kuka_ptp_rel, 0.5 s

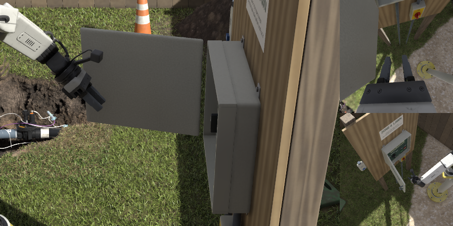R joints -33 17 111 -51 60 115, 532 122 1126, 42 -53 -74, -79 -62 0, 25. Camera -238 -868 1822, 62 60 -50, 70 -72 1

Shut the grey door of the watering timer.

PTP_REL {A1 -10.94, A2 11.52, A3 -20.04, A4 7.89, A5 14.91, A6 3.04}
